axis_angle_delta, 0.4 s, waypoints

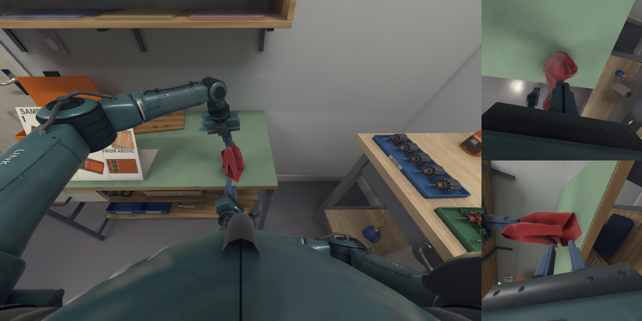R 449 36 53, 99 0 -15, -14 -48 -86, 26. L 563 44 166, 0 -16 -99, 0 -99 16, 2. Base. Head 0 48. Camera 108 0 577, 67 0 -74, 0 -100 0

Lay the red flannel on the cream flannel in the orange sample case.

right position: 2.3 0.3 -0.6; rotation: 0.01 -1.00 -0.02 3.2; gripper: 2.3
left position: 0.0 0.0 0.0; gripper: 0.0
base: 0.0 0.0 0.0
head: 0.1 0.0
